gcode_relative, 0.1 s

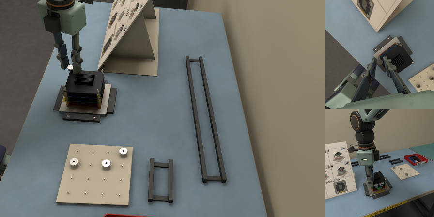R 377 183 99, 0 0 -100, 91 -42 0, 28. Base. Camera 585 -499 675, 6 68 -73, 100 1 9

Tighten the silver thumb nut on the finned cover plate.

G91 G1 X0.0 Y0.0 Z0.0 A-0.1 B0.2 C11.5 S27.6
